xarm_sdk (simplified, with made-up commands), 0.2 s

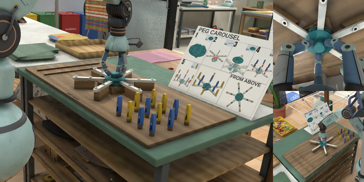R 495 138 925, 2 1 -100, -84 -54 -2, 34, tips 0 -24 146, 22 13 146, -23 13 147. Base. Camera -295 -907 1302, 62 71 -32, 77 -63 8
arm.set_servo_cartesian([494.6, 138.3, 925.5, -178.9, -0.3, -57.2])
arm.set_gripper_position(204)
arm.move_thumb(0.0, -23.8, 145.9)
arm.move_index(21.9, 12.6, 146.2)
arm.move_middle(-22.8, 12.9, 146.6)
base.move(0.0, 0.0, 0.0)

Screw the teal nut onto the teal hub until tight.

arm.set_servo_cartesian([493.9, 137.5, 925.3, -179.1, -0.6, -31.1])
arm.set_gripper_position(297)
arm.move_thumb(0.0, -31.8, 146.0)
arm.move_index(28.7, 16.5, 146.2)
arm.move_middle(-28.7, 16.3, 146.7)
